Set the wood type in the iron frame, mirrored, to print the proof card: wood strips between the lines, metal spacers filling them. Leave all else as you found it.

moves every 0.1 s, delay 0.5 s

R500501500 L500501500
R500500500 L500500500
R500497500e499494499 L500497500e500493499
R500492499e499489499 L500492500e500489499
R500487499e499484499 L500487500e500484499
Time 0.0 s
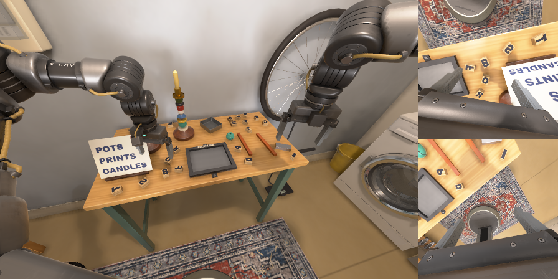C540 R569577341500600500598500481110e603502289 L446602347500600500402500519110e391521324

R500483499e499480499 L500483499e500480499
R500479500e499476499 L500479499e500476499
R500476500e498473499 L500476500e500474499
R500472500e497471498 L500472500e500471498
R500473499e498473498 L500473500e500472498
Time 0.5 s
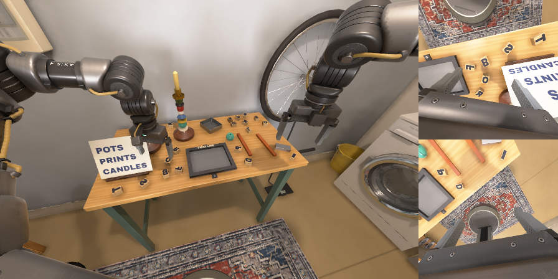C540 R569577341500600500598500481110e603501289 L446602347500600500402500519110e391520324

R500476499e498474498 L500476499e500474498
R500481500e499477499 L500481499e500477499
R500481500e499477499 L500481500e500477499
R500481500e499477500 L500481500e500477500
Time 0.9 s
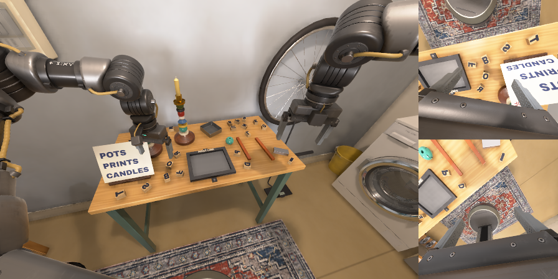C540 R569577341500600500598500481110e603500289 L446601347500600500402500519110e391519324

R500479500e499476499 L500479500e500475499
R500479500e499476499 L500479500e500476499
R500478499e499476499 L500478500e500475499
R500479499e499475499 L500479500e500476499
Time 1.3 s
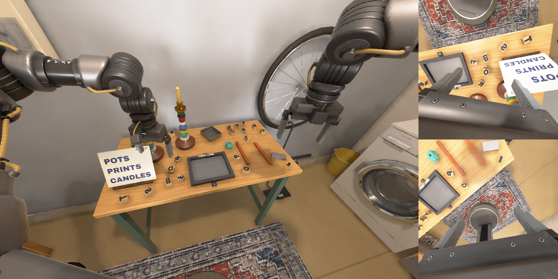C540 R569576341500600500598500481110e603500289 L446600347500600500402500519110e391519324

R500479500e499475499 L500479500e500475499
R500479500e499475499 L500479499e500475499
R500477500e499475499 L500477499e500474499
R500478500e499475499 L500478500e500475499
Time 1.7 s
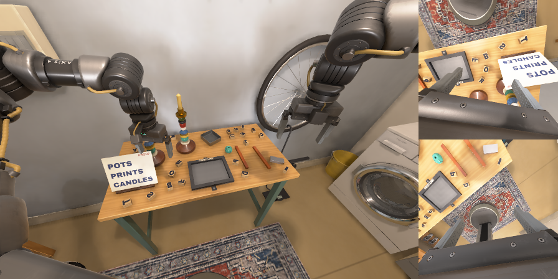C540 R569576341500600500598500481110e603500289 L446600347500600500402500519110e391519324

R500478500e499475499 L500477500e500475499
R500479500e499476499 L500479500e500476499
R500479500e499476499 L501479500e500475499
R500479499e499475499 L500479500e500475499
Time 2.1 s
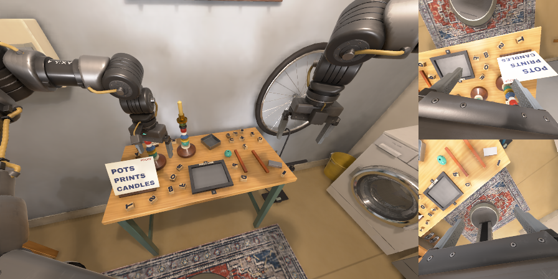C540 R569576341500600500598500481110e603500289 L446600347500600500402500519110e391519324

R500479499e499475499 L500478500e500475499
R500479499e499475499 L500479499e500476499
R500478500e499476499 L500479499e500476499
R500478500e499476499 L500479500e500475499
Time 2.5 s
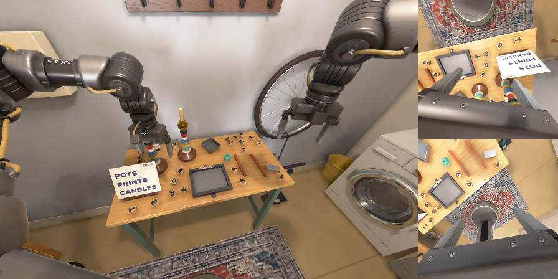C540 R569576341500600500598500481110e603500289 L445600347500600500402500519110e391519324

R500479500e499476499 L500478500e500475499
R500479500e499475499 L500478500e500475499
R500479500e499475499 L500478500e500475499
R500480499e500476499 L500481500e500476500
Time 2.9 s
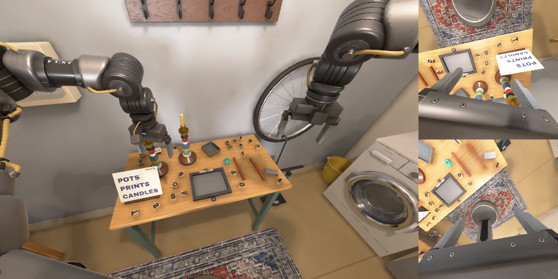C540 R569576341500600500598500481110e603500289 L446600347500600500402500519110e391519324

R500484499e501478500 L500485500e500478501
R500489500e500483500 L500489500e500484501
R500495500 L500494500e500490500
R500499500
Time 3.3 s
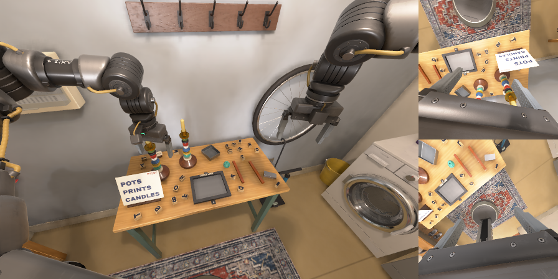C540 R569576341500600500598500481110e603500289 L446600347500600500402500519110e391519324

hold
hold
hold
B502500500
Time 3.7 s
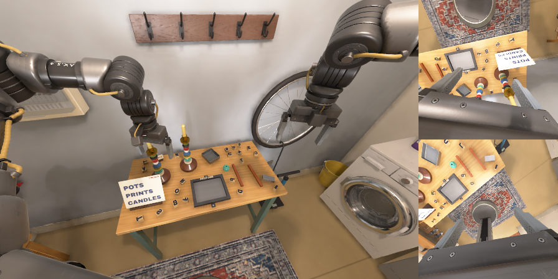C540 R569578341500600500598500481110e603502290 L446602347500600500402500519110e391521325

B511500501
B525500503
B538500505
L502504508 B548500506
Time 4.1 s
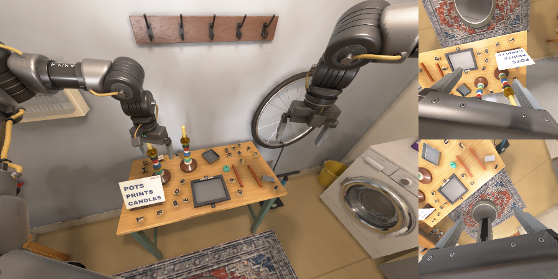C540 R569578341500600500598500481110e603502289 L446602347500600500402500519110e391521325

B554500507
B554500507
B549500507
B542500506
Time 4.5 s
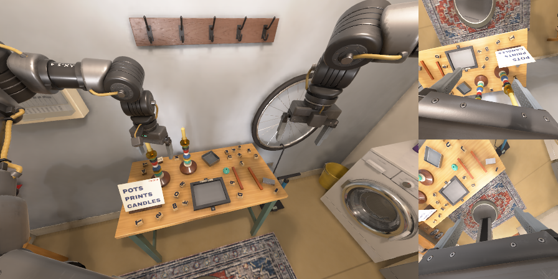C540 R569577342500600501598500481110e604502292 L446602348500600501402500519110e391521327

B530500504
B515500502
B508500506
B512500517
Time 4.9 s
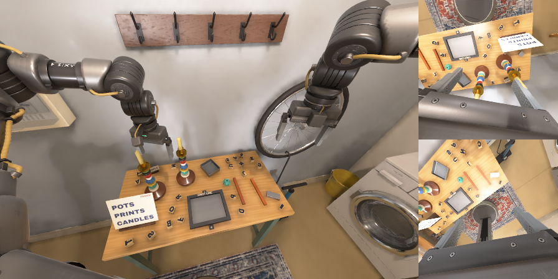C541 R569578341500600499598500481110e603502287 L446603347500600499402500519110e391521322

B524501533
R498502504 L498503503 B535502548
R497505511 L497506509 B544503559
B549503564
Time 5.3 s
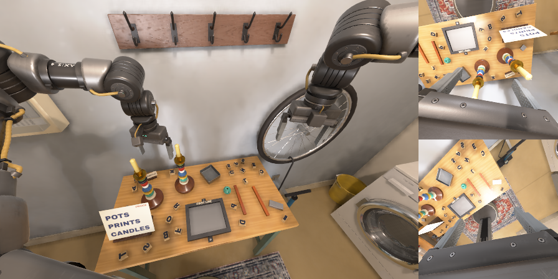C541 R569578341500600500598500481110e603502289 L446602347500600499402500519110e391521324

B550503565
B546503562
B540502556
B532502544
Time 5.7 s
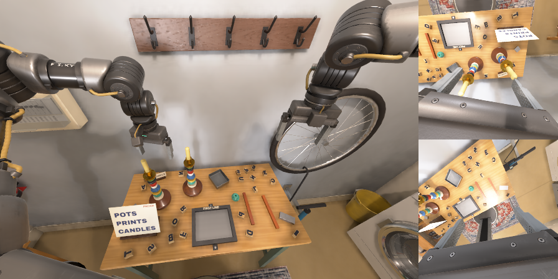C540 R569577341500600501598500481110e603502291 L445602348500600500402500519110e390521326

B521501528
L503500498 B509501512
R507499493
L508492486
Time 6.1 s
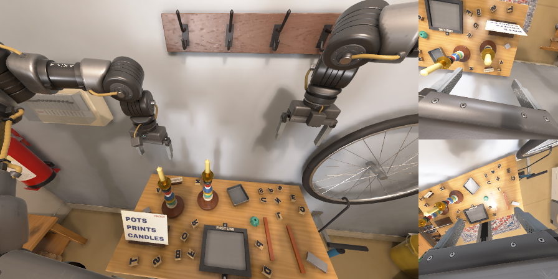C541 R569578341500600500598500481110e603502289 L445602347500600499402500519110e391521323

hold
hold
R493497483
hold
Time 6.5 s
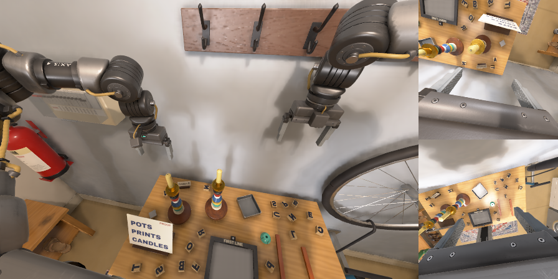C542 R569578336500600498598499481110e607500277 L446603342500600498402501519110e392519313

R498503500
hold
hold
hold
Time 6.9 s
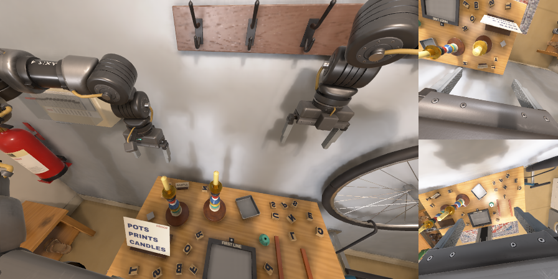C542 R569576333500600501598500481110e608499276 L445601339500600501402500519110e387518314

R499512503499496500460e491501507 L500503505 B500500500
R494517493500490500460e495500504
R494529481501482500460e503507504 L496499494
R497541473501475500500e510517507
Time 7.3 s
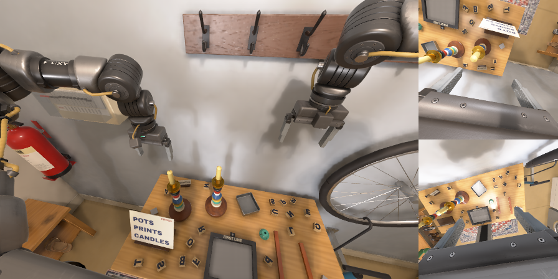C541 R569577338500600500598500481110e606501286 L446601345500600500402500519110e391520322

R501551472500470501460e514527511
R502554474500468501472e511528513
R500553477500467501500e507526513
R495551476500466501500
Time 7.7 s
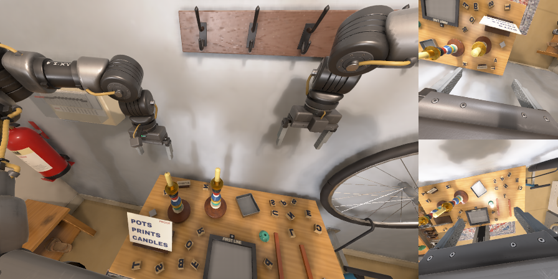C541 R569584336500600500600500493095e608501284 L446602345500600499402501519110e392520320

R492549476500466500500
R493549473500466500500 L498501499
R497548472500466500500
R499548471500465501500e499528513
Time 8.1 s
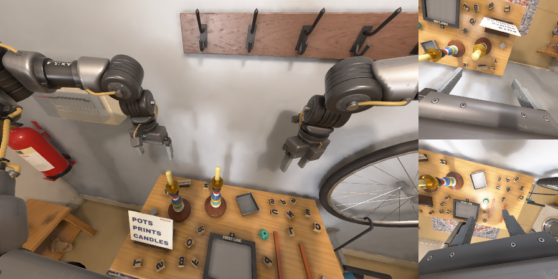C541 R567604327500600500593500536052e611512289 L446601346500600500402500519110e390520322

R499548472500464501500e495529515 L504499497
R497548473500464501500e496537515
R495547474500465500500e496542515
R494549473501464500500e499549512
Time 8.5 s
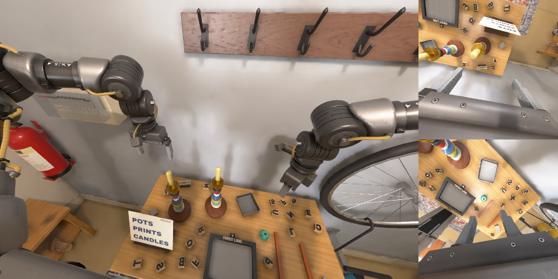C541 R566623317500600499567501574052e615523293 L446602345500600500402501519110e392520321

R495549474501464500500e501552508
R497550474500465501500
R498550474500466501500e501552501
R498551474501466500500e499555498 L502500498
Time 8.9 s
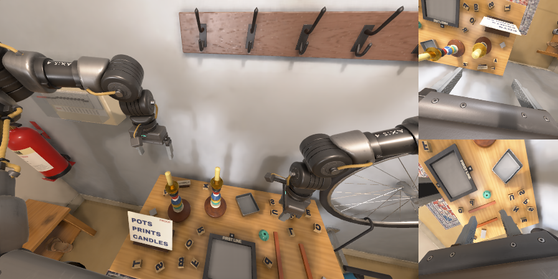C541 R564642307499600499524501597052e613537299 L446601345500600500402500519110e391520321

R497551474501468500500e498554495
R496552475500469500500e500557489
R496548478500473500500e500550487
R498543481501478500500e499539488 L501500498
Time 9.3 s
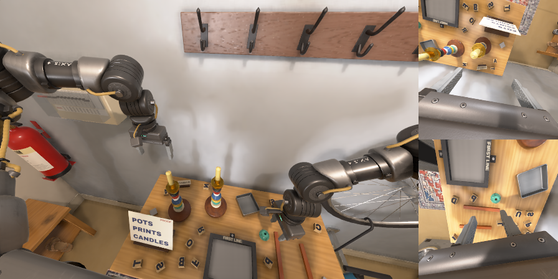C541 R562662297499600499476501597052e614558301 L446602345500600500402500519110e391520321

R499535486501484501500
R500528490501489501500e500522490
R500519494500493500500e502517491
R500513497e502513492
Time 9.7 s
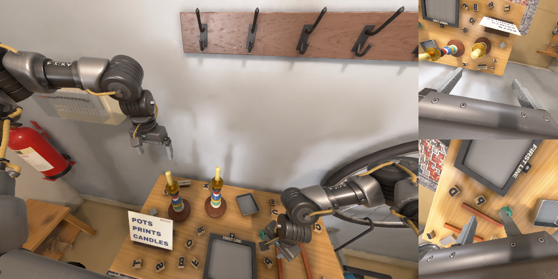C541 R561682288500600498438501578052e613581297 L446602345500600500402500519110e391520321

R500507499e501506496
R500504499e500501500
Re500498502
hold
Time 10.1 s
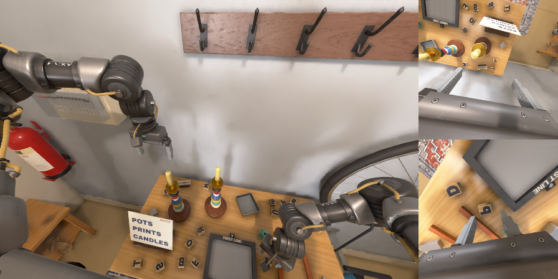C541 R560693284500600499425501566052e613592292 L446602345500600500402500519110e391520321

hold
hold
R501501498
R501502497
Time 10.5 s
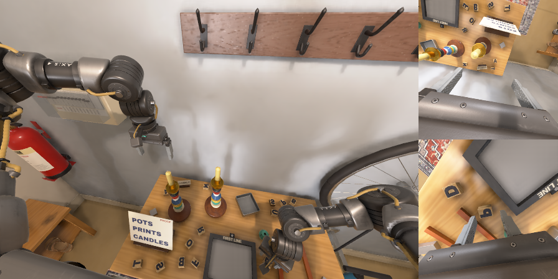C541 R560695284500600499425501566052e614595291 L446602345500600500402500519110e391520321

hold
R501501498
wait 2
R501501499
R501503498501499500500
R502508496
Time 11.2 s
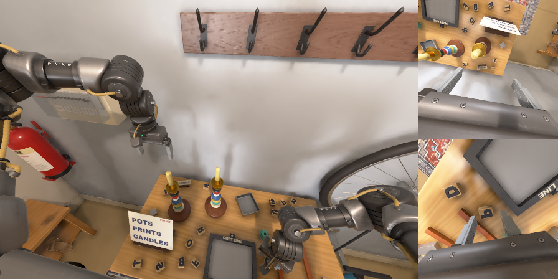C541 R560695283500600499425501566052e614595290 L446602345500600500402500519110e391520321

R502513494501499500500
R502515495
R501513496
R501509498
R501506499
hold
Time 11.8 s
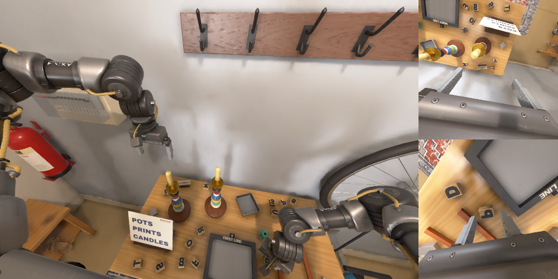C541 R560697283500600500424500565052e614597289 L446602345500600500402500519110e391520321

hold
hold
R500501499500500500460
R500501499500500500460
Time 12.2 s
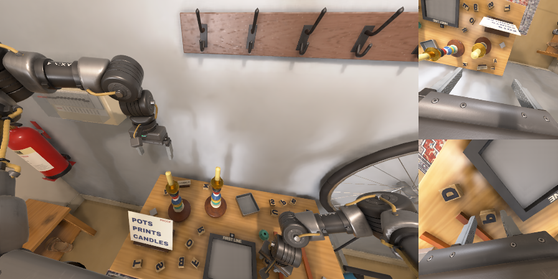C541 R561701282500600500424500565052e614599288 L446602345500600500402500519110e391520321

R500501499500500500460
hold
R501501499501500500463
hold
hold
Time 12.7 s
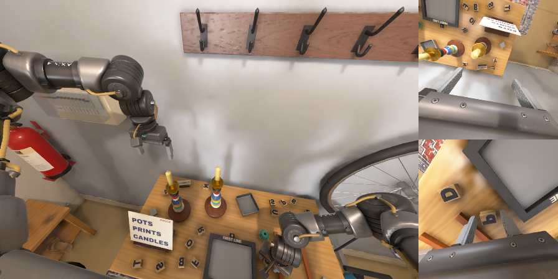C541 R560702282500600500424500565052e614599288 L446602345500600500402500519110e391520321

hold
hold
hold
R501492499
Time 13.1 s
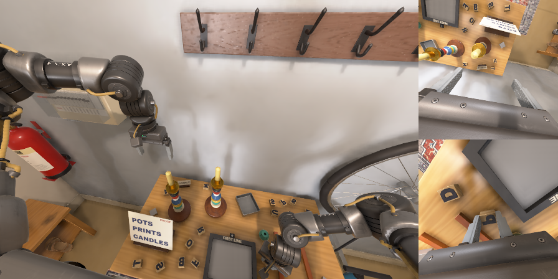C541 R561702282500600500424500565033e614599288 L446602345500600500402500519110e391520321

R499483499499502500500
R493477503499511500500
R485478507500521500500e485486519
R478484510500532499500
R474490512500538499500
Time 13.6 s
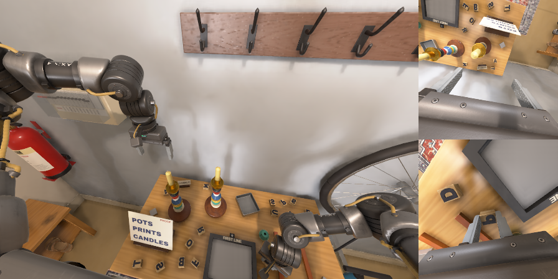C541 R561701282500600500424500565033e614599288 L446602345500600500402500519110e391520321

R473494513500541500500
R474494512500541500500
R477496511500536500500
R480498509500530500500
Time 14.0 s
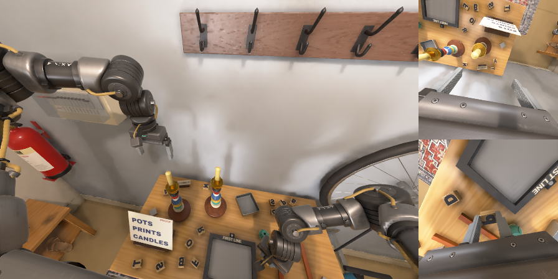C541 R555692285500600500443500582033e609595294 L446602345500600500402500519110e391520321

R485503506500522500500e484501507
R490507504500515500500
R495510502500508500500
R499509500501504500500
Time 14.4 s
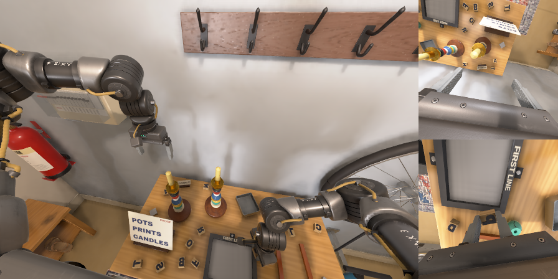C541 R545689290501600499493501600033e600597298 L446602345500600500402500519110e391520321

R500507499
hold
hold
hold
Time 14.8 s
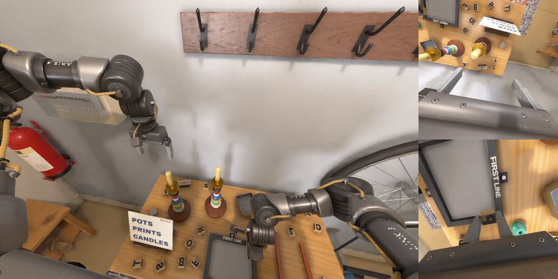C541 R540691292501600499517501599033e596598299 L446602345500600500402500519110e391520321

hold
R501501499
hold
hold
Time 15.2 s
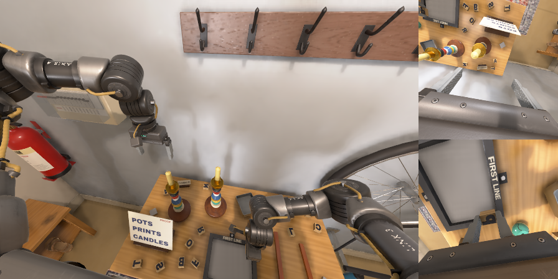C541 R540693292501600500518500598033e595600298 L446602345500600500402500519110e391520321

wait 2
R501501498
hold
R502502498
R501504498
R501506498
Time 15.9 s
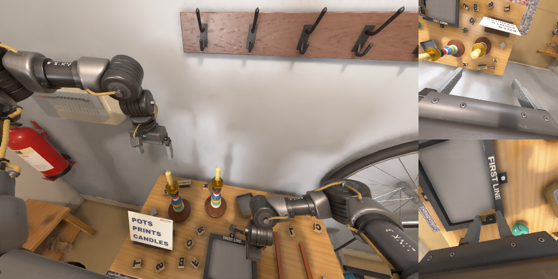C541 R540693292501600500518500598033e595600298 L446602345500600500402500519110e391520321

R501507499
R501507499
R501507499
R501507498
R501507498
R501507499
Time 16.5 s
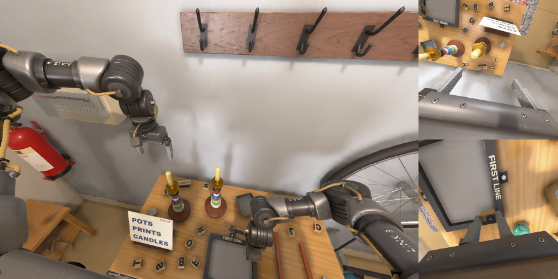C541 R540694292501600500518500598033e595601298 L446602345500600500402500519110e391520321

R501507499
R501506499
R502505500
R504505501
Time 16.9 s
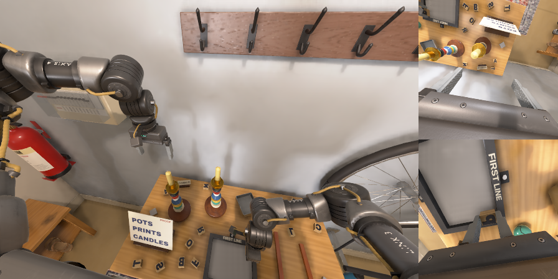C541 R540697292501600500518500598033e595602297 L446602345500600500402500519110e391520321

R504504502
R504503501
R503503500
hold
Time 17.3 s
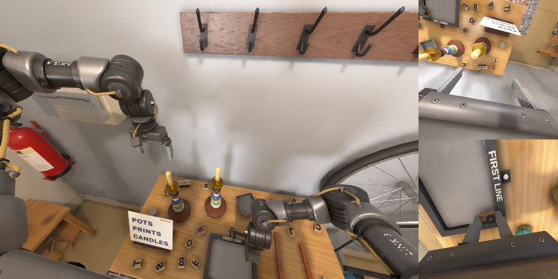C541 R540699292501600500518500598033e595604296 L446602345500600500402500519110e391520321

R502504499499501500500
hold
R501501499500500500500
hold
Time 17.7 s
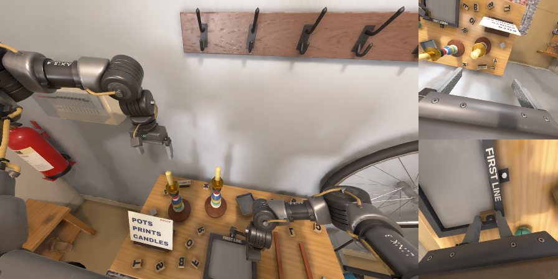C541 R541700293501600500518500598033e597604295 L446602345500600500402500519110e391520321

R501501499
hold
hold
hold
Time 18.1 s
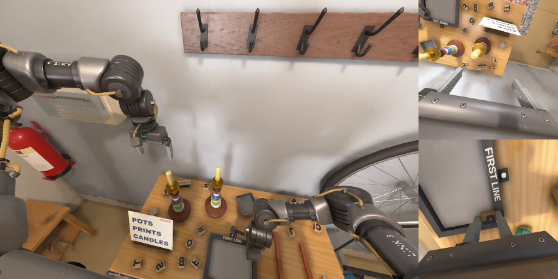C541 R542700293500600499518501598033e597604295 L446602345500600500402500519110e391520322

hold
R501503499
R501504499
hold
R501501499
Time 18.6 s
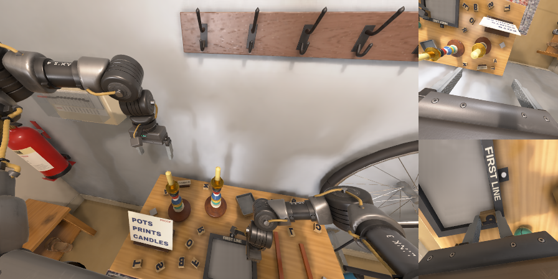C541 R542700293500600499518501598033e597604295 L446602345500600500402500519110e391520321

hold
hold
hold
hold
hold
